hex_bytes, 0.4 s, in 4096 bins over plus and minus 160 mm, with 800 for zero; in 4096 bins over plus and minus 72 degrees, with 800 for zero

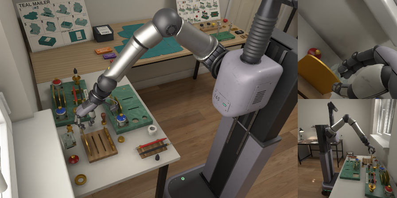R -202 721 666, 0 100 1, -91 1 -41, 16, tips 12 25 105, 20 53 105, 6 54 105, -8 34 55. Base. Camera 854, 4 65 76, 100 -6 0

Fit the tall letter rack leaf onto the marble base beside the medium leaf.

83A8468427FD7FD7F6CED800800800800800800800800800800800800800800800
